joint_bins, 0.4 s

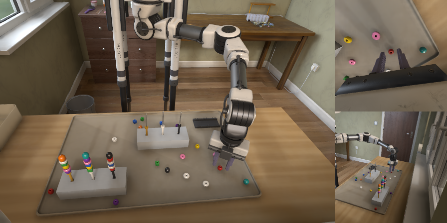R joints -59 93 103 77 -96 -78 13, 802 220 814, 0 0 -100, 50 86 0, 32. Torso joints 614. Base. Camera 1180 -34 1366, -76 12 -63, 11 99 5

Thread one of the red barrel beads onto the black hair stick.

129 126 132 126 129 132 128 75 128 128 128 128
